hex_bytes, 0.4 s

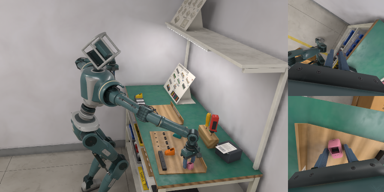R 316 976 1146, 0 100 0, -84 0 -54, 50. L -258 816 2133, 0 100 0, 89 0 46, 16. Base. Camera 997, 2 42 91, 100 -5 0

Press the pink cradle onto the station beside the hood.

801801806800800800E95800800800800800800DB5800800800
